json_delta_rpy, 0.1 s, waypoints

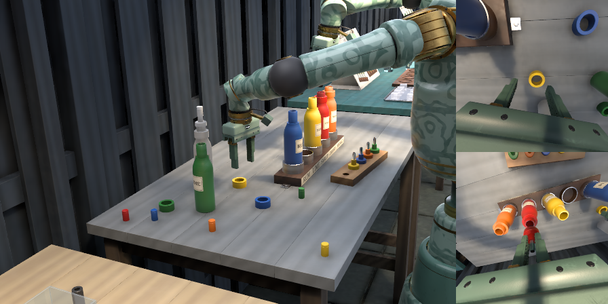R 499 31 274, 18 6 -98, -33 95 0, 13. L 491 396 76, 1 -1 -100, -8 100 -1, 58. Base. Camera -559 1363 593, 71 -62 -32, -67 -74 -5

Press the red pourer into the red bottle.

{"right": {"position": {"x": -0.2, "y": -0.7, "z": 0.3}, "grip": 0.00}, "left": {"position": {"x": 2.4, "y": 16.0, "z": -32.4}, "rotation": {"roll": 0.2, "pitch": -0.5, "yaw": -0.7}}, "base": {"forward": -0.1, "left": -0.4, "turn_left": -0.1}}
